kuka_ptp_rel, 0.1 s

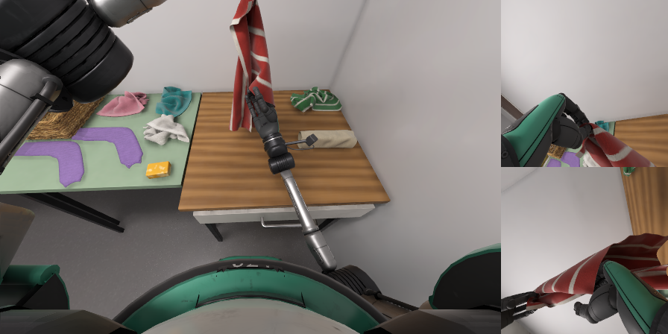R joints 8 -5 -17 92 164 -22 -19, 551 -19 1085, 30 48 83, 95 -8 -30, 30, tips 15 25 125, 21 69 126, 4 69 126, -12 70 122, -27 72 109. L joints 102 2 -71 72 22 -110 77, 606 1 1267, 40 24 -88, -75 -46 -47, 0, tips 15 -43 122, 16 -58 125, 5 -55 125, -12 -50 121, -28 -52 109. Torso joints 304. Base. Head 0 52. Camera 104 0 1348, 57 0 -82, 0 -100 0

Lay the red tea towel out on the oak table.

R: GRIP(21.3)
R: SET_thumb({thumb_x -0.1, thumb_y 3.0, thumb_z 0.0})
R: SET_index({index_x 0.0, index_y -2.6, index_z 0.0})
R: SET_middle({middle_x 0.0, middle_y -3.0, middle_z 0.0})
R: SET_ring({ring_x 0.0, ring_y -2.5, ring_z 0.0})
R: SET_little({little_x 0.0, little_y -2.4, little_z 0.0})
